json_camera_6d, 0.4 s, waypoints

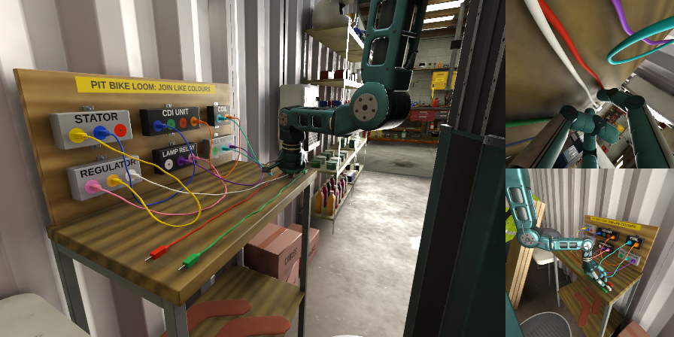R 139 18 905, 13 44 89, 9 -90 44, 32, tips 0 30 106, 19 11 153, -19 11 152. Base. Camera 267, -2 -96 -27
{"arm": {"position": [0.139, 0.018, 0.905], "rotation": [-0.988, -0.025, 0.154, 0.091, -0.895, 0.436], "gripper": 0.032, "thumb": [0.000, 0.030, 0.106], "index": [0.019, 0.011, 0.153], "middle": [-0.019, 0.011, 0.152]}, "base": [0.000, 0.000, 0.000]}

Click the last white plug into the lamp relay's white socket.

{"arm": {"position": [0.162, 0.010, 0.933], "rotation": [-0.988, -0.025, 0.154, 0.091, -0.895, 0.437], "gripper": 0.033, "thumb": [0.000, 0.030, 0.107], "index": [0.019, 0.011, 0.153], "middle": [-0.019, 0.011, 0.152]}, "base": [0.000, 0.000, 0.000]}
